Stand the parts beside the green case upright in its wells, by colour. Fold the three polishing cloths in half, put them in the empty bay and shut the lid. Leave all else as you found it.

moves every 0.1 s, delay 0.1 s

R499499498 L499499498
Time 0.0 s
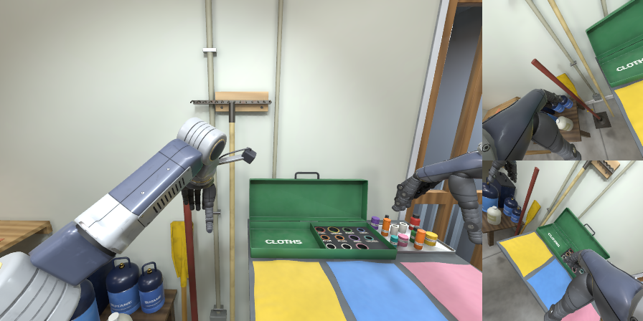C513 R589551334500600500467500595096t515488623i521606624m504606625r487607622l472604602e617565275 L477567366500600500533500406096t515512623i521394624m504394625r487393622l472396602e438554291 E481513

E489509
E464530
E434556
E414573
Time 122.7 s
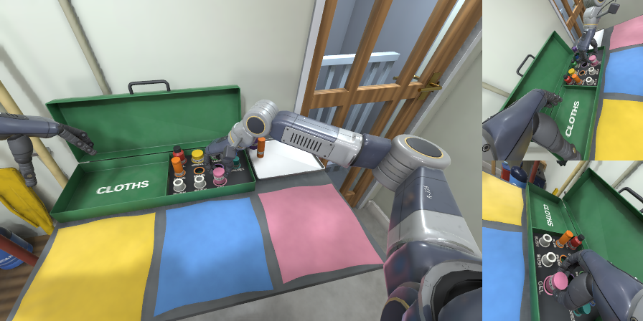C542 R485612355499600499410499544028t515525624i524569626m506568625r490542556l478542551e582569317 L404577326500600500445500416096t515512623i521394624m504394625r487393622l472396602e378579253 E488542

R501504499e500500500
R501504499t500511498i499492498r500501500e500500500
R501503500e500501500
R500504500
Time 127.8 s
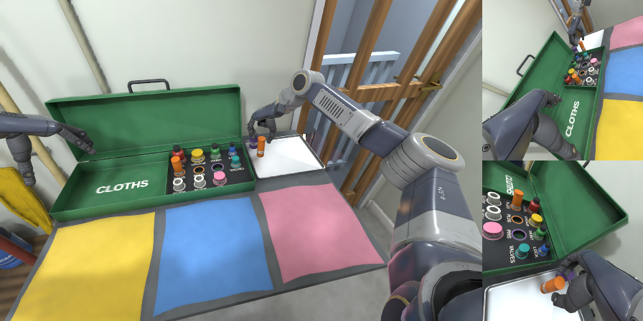C542 R519606390500600500416500555041t514519624i524574625m506574625r490540566l479539560e585567315 L404576326500600500445500416096t515512623i521394624m504394625r487393622l472396602e378578253 E488542

R500502499
hold
hold
hold
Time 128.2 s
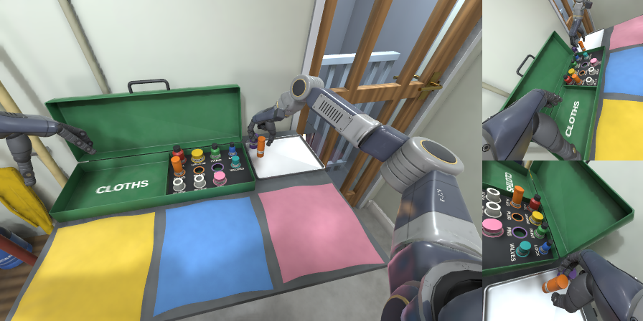C542 R519608390500600500417500555041t514519624i524574625m506574625r490540566l479539560e585569315 L404576326500600500445500416096t515512623i521394624m504394625r487393622l472396602e378578253 E488542

Rt501505500i500496500m500496500
hold
Rt500505500i500496500m500496500
Rt500504500i500496500m500496500
Rt500504500i500496500m500496500
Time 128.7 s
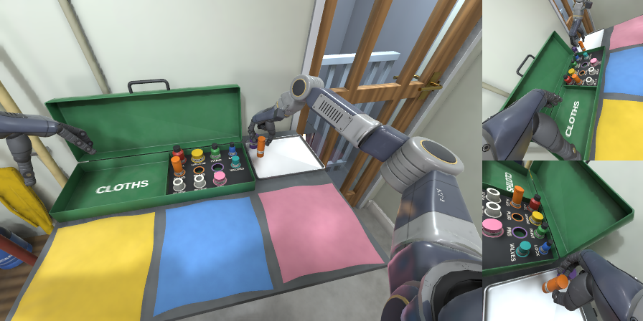C542 R519608390500600500417500555030t515524624i524569625m506569625r490540566l479539560e585569315 L404576326500600500445500416096t515512623i521394624m504394625r487393622l472396602e378578253 E488542

Rt500504500i500496500m500496500
Rt500505500i500496500m500496500
Rt500505500i500496500m500496500
Rt500500499i500498500m500496500
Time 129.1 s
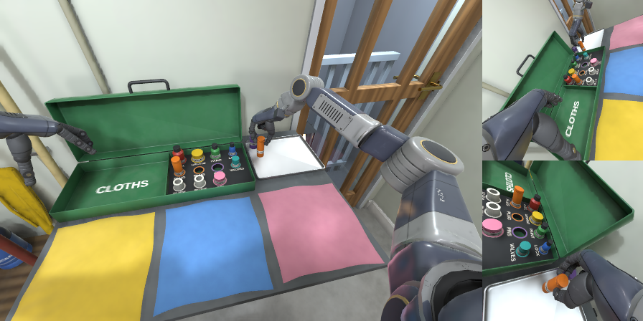C542 R519608390500600500417500555022t515528625i524565625m506565625r490540566l479539560e585569315 L404576326500600500445500416096t515512623i521394624m504394625r487393622l472396602e378578253 E488542

Rt500504499i499499500m500499500
Rt501511497i499496499m500497499r500500498l500500498
Rt501517495i499494498m500495497r500500497l501500497
Rt501513497m500495498
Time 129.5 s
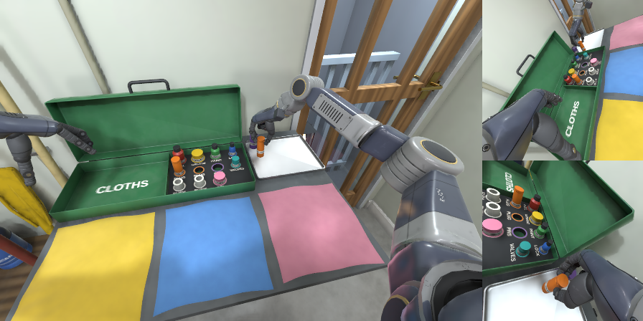C542 R519608390500600500417500555020t515530624i524565625m506564625r490540564l479539558e585569315 L404576326500600500445500416096t515512623i521394624m504394625r487393622l472396602e378578253 E488542

Rr500500497l501501497
Rm500494498r500500497
Rl500500498
Rr500500497l500500498
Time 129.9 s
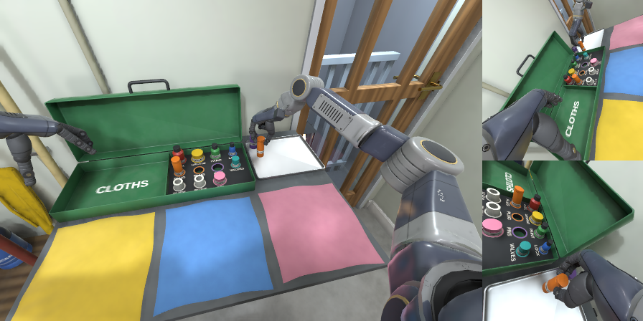C542 R519608390500600500417500555020t515530624i524565625m507564625r490540561l479540555e585569315 L404576326500600500445500416096t515512623i521394624m504394625r487393622l472396602e378578253 E488542

R501497499
R501494499t501513497r500501497l500501498
R500487499
R500479499
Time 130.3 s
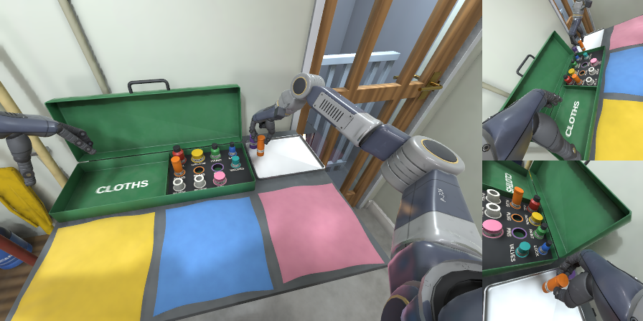C542 R519605390500600500417500555020t515530625i524565625m507564625r491541558l479540552e585567315 L404576326500600500445500416096t515512623i521394624m504394625r487393622l472396602e378578253 E488542

R500471498r499501499l500501499
R499464497e494477504
R493466494500502500500 Le502501503
R484476488500504500500r500501499
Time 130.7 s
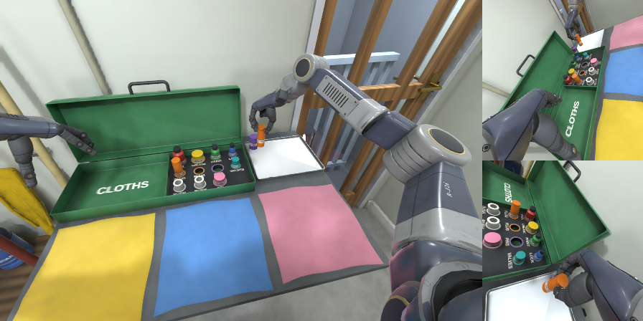C542 R517592389500600501417500556020t515530625i524565625m507564625r490542557l478541552e584560315 L404577326500600500445500416096t515512623i521394624m504394625r487393622l472396602e378580253 E488542

R475488482500506500500
R468494479500508500500e496490501
R464499479500509500500t501513496i499493498l500500499e490489504
R462499481500509500500t502515495i499492498m499493497e486490505
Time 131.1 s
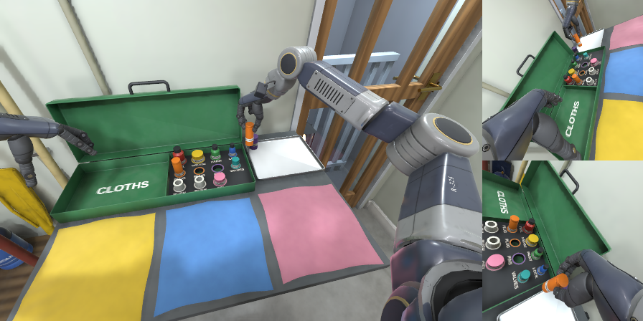C542 R504589381500600500424500565020t515530625i524565625m507564625r490543556l478542551e582556316 L404577326500600500445500416096t515512623i521394624m504394625r487393622l472396602e378580253 E488542

R461499482500509500500t502516495m499492497e480489507
R460499483500509500500t502516495i498491498e477488507
R460500483500509501500e475489507
R461499483500509501500e471489507
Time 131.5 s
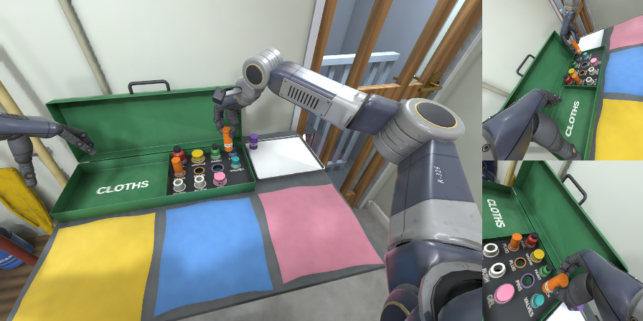C542 R486589374500600500434500575020t515530624i524565626m506564625r490543556l478541551e573550319 L404577326500600500445500416096t515512623i521394624m504394625r487393622l472396602e378580253 E488542

R462499483500510500500t501516495i499491497e468489506
R462500483500510500500e466491505
R467506486500508500500e470496504
R477516490500505500500
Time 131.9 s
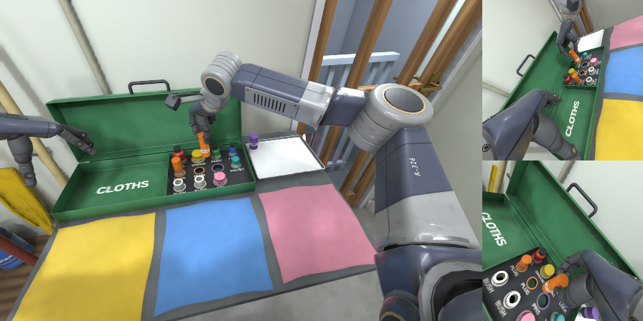C542 R469590367501600500445500584019t515530624i524565625m506564625r490543556l478541551e559546321 L404577326500600500445500416096t515512623i521394624m504394625r487393622l472396602e378579253 E488542

R488524494500503501500
R497526497
R501521499
R502513499
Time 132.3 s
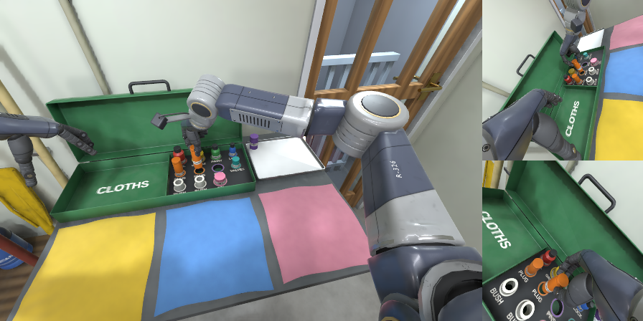C542 R466601366500600500447500585019t515530624i524565625m506564625r490543556l478541551e557551322 L404577326500600500445500416096t515512623i521394624m504394625r487393622l472396602e378579253 E488542

R501507498
R501502499
hold
hold
hold
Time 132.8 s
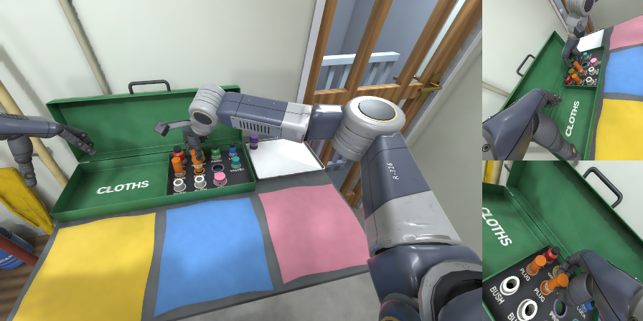C542 R466603366500600500447500585019t515530624i524565625m506564625r490543556l478541551e557552323 L404577326501600500445500416096t515512623i521394624m504394625r487393622l472396602e378580253 E488542

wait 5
R502499499
hold
R502499499
hold
hold
hold
hold
R500500500
hold
R501501499e497497500
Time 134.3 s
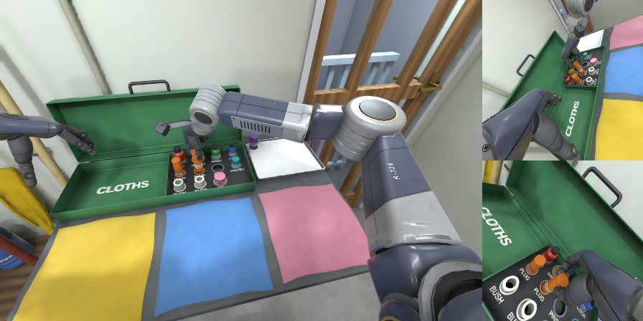C542 R466603366500600500447500585019t515530624i524565625m506564625r490543556l478541551e557552323 L404577326501600500445500416096t515512623i521394624m504394625r487393622l472396602e378579253 E488542

R501502499e498498500
R501503499
R501504499
R502505499
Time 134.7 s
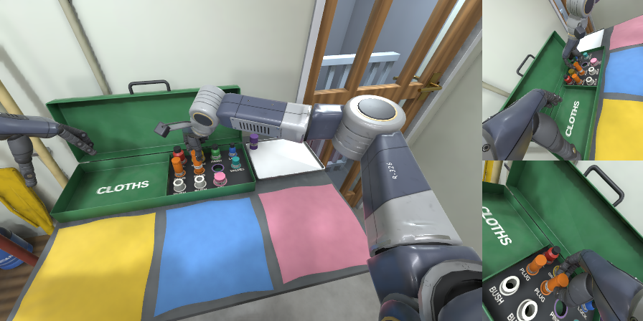C542 R466604366500600500447500585019t515530624i524565625m506564625r490543556l478541551e557552323 L404577326501600500445500416096t515512623i521394624m504394625r487393622l472396602e378580253 E488542

R502505499
R501505499
R501504499
R501504499
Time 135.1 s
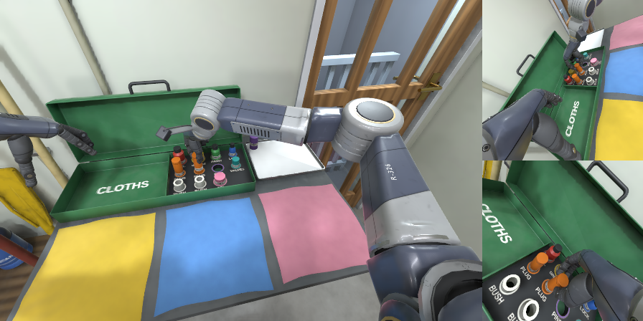C542 R466607366500600500447500585019t515530624i524565625m506564625r490543556l478541551e557554323 L404577326501600500445500416096t515512623i521394624m504394625r487393622l472396602e378580253 E488542

R501503499
R501502499
R501501499t500516495
R501501499
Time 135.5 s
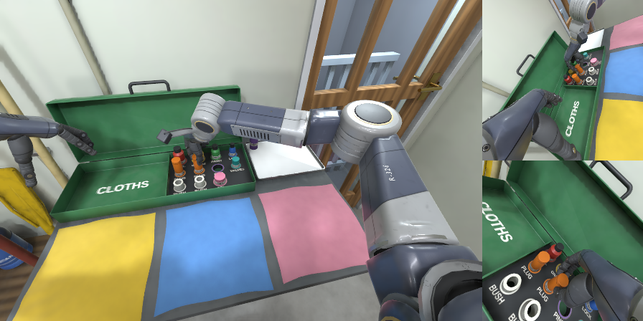C542 R466608366500600500447500585019t515530624i524565625m506564625r490543556l478541551e557554323 L404577326501600500445500416096t515512623i521394624m504394625r487393622l472396602e378580253 E488542

hold
hold
Rt501508498i499496499m500496499
Rt501500500i500500501m500499500
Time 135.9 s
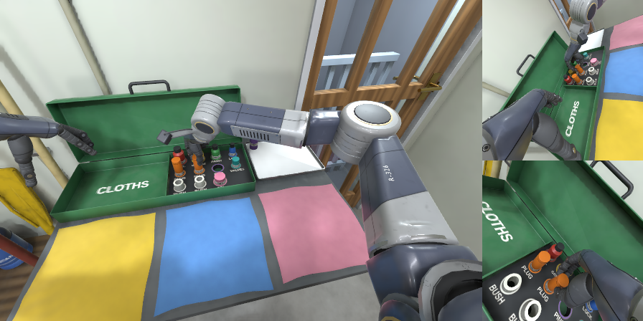C542 R466609366500600500447500585020t514530624i524565625m506564625r490543556l478541551e557554323 L404577326501600500445500416096t515512623i521394624m504394625r487393622l472396602e378580253 E488542

Rt500499500i500502500m500502500
Rt500498500i500503500m500503500
Rt500497500i500504500m500504500
Rt500495500i500505500m500505500r500499502l500499501
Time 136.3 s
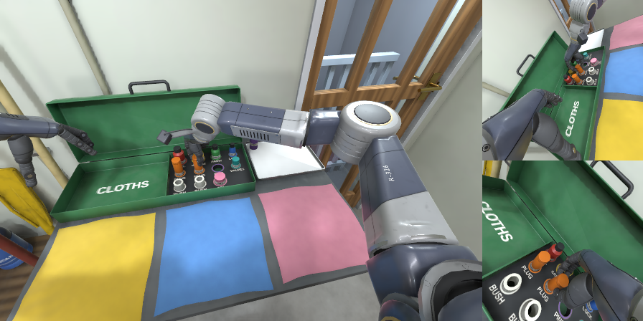C542 R466609366500600500447500585026t514527624i524568625m506567625r490543556l478541551e557554323 L404577326501600500445500416096t515512623i521394624m504394625r487393622l472396602e378580253 E488542

Ri500503500r500497503l501498505
Rr500498506l500499504
Rr500499504l501498504
Rt501500500r500500503l501499504
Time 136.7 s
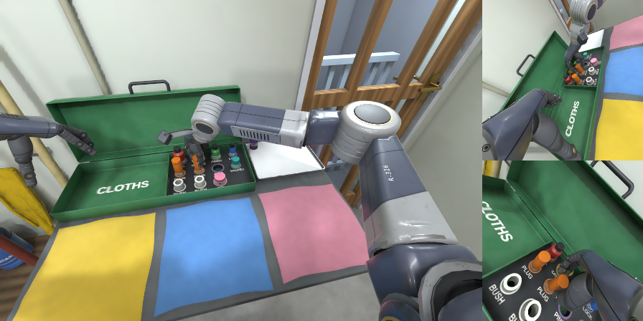C542 R466609366500600500447500585033t514523624i524571625m506571625r490540561l478540555e557554323 L404577326501600500445500416096t515512623i521394624m504394625r487393622l472396602e378580253 E488542

Rr500500502l501500504
Rr500500502
Rr500500502l500500502
Rm501500500r500500502
Rr500500502
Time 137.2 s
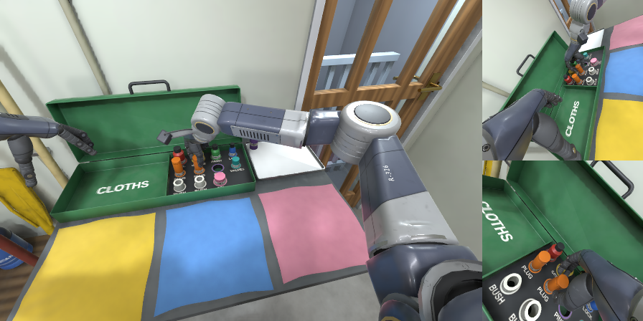C542 R466609366500600500447500585033t515523624i524571625m506571625r490540565l479539560e557554323 L404577326501600500445500416096t515512623i521394624m504394625r487393622l472396602e378580253 E488542

R502498499t500493500i500506500m500507500
R502494499
R501488499i500505500m500505500
R502481500
R508480502500502500500
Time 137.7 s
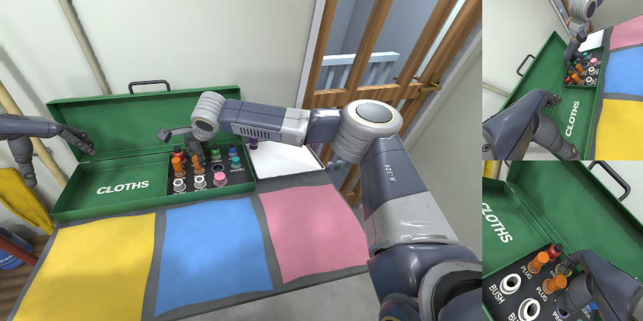C542 R466605366500600500447500585046t515517624i524577626m506577625r490540566l479539560e557553323 L404577326501600500445500416096t515512623i521394624m504394625r487393622l472396602e378580253 E488542

R519484506500504500500e510489497
R529489510500505500500
R536495513500507500500
R538498514500508500500
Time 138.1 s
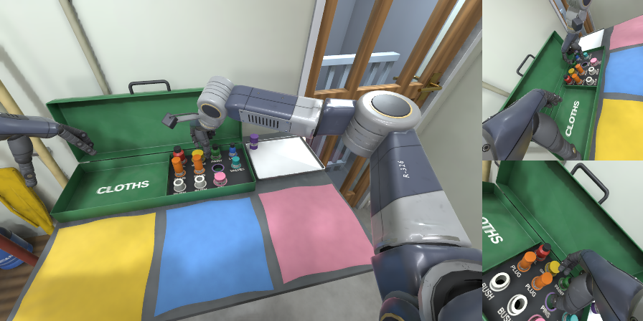C542 R475599370500600500453500588046t515516624i524577626m506577625r490540566l479539560e565549321 L404577326501600500445500416096t515512623i521394624m504394625r487393622l472396602e378580253 E488542

R538500514500507500500e521499495
R538500514500507500500e523498493
R539499514500508500500e521499493
R539499514500508500500e520502493
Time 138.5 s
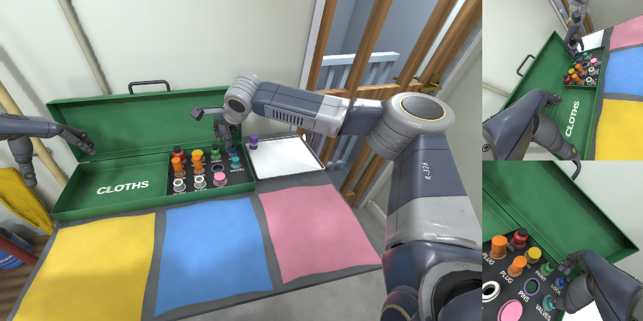C542 R492599377500600500464500593046t515516624i524577626m506577625r490540566l479539560e575549318 L404577326501600500445500416096t515512623i521394624m504394625r487393622l472396602e378580253 E488542

R539499514500507499500e518501493
R538500514500507499500e516501493
R536500515500507500500e514502494
R529499520500506500500e506503498
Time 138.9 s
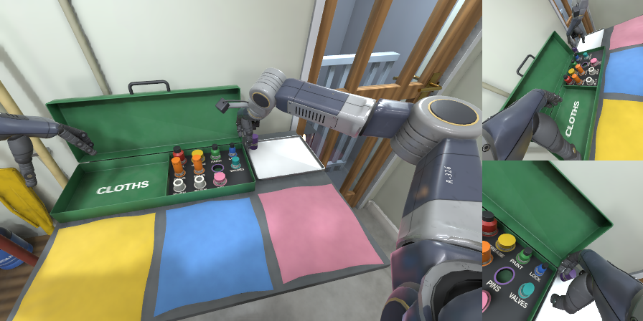C542 R509599383500600500475500597046t515516624i524577626m506577625r490540566l479539560e583549314 L404577326500600500445500416096t515512623i521394624m504394625r487393622l472396602e378579253 E488542

R517499526500504500500e494505504
R506501531500502500500e484509509
R498503534e476510512
R496509528e476509511
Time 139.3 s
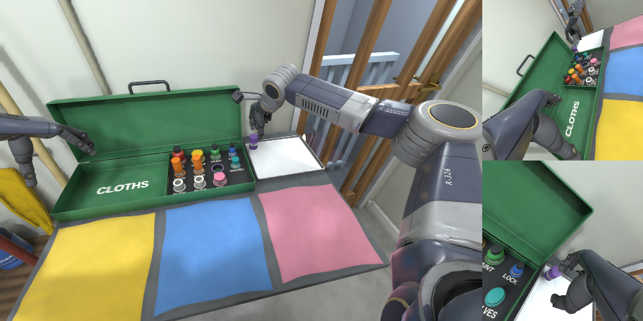C542 R515600396500600499480501598046t515516624i524577626m506577625r490540566l479539560e577552318 L404577326500600500445500416096t515512623i521394624m504394625r487393622l472396602e378580253 E488542

R497520517
R498526508
R500525503
R501520500
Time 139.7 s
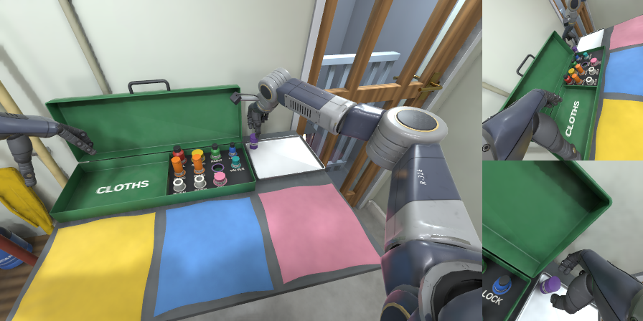C542 R513608403500600499480501598046t515516624i524577626m506577625r490540566l479539560e573558320 L404576326500600500445500416096t515512623i521394624m504394625r487393622l472396602e378579253 E488542

R501514498
R501507499
R501502499
hold
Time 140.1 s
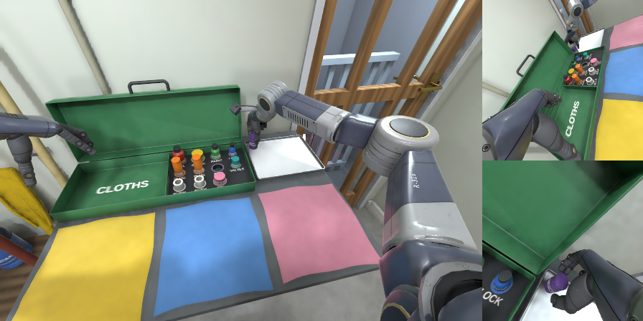C542 R514614403500600500480500598046t515516624i524577626m506577625r490540566l479539560e574560320 L404576326500600500445500416096t515512623i521394624m504394625r487393622l472396602e378579253 E488542

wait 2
Rt500506500i500495500m500495500
hold
Ri500494500m500495500
Rt500505500i500494500m500495500
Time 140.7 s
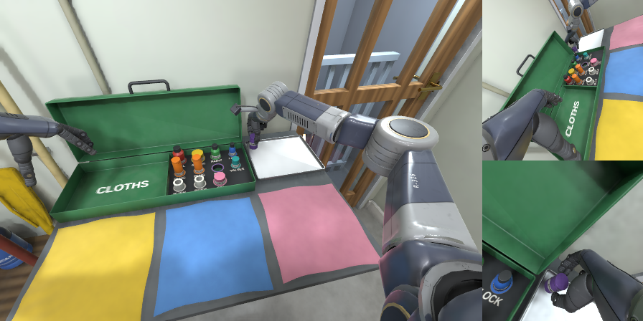C542 R514614403500600500480500598037t515521624i524573626m506573625r490540566l479539560e574560320 L404576326500600500445500416096t515512623i521394624m504394625r487393622l472396602e378579253 E488542

Rt500504500i500494500m500495500
Rt500504500i500494500m500495500
Rt500499500i500499500m500495500
Rm500495500
